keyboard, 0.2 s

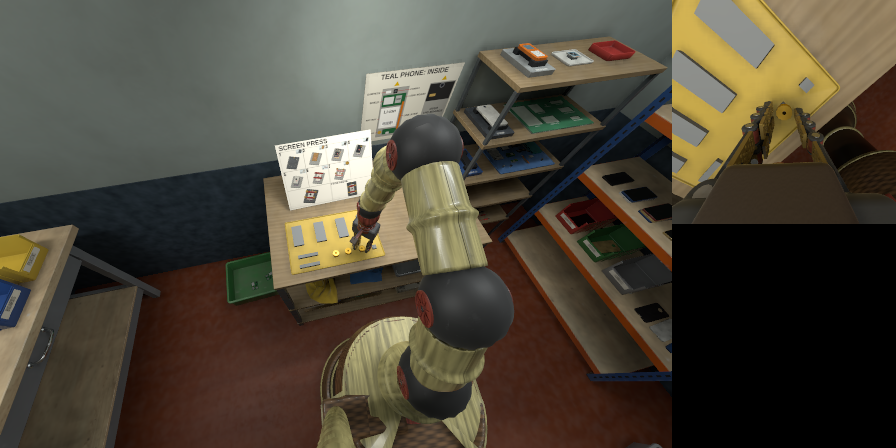R 110 922 475, 0 100 0, 84 0 -54, 34. Base. Camera 966, 0 84 54, 100 0 0

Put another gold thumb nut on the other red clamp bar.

> f4 s1
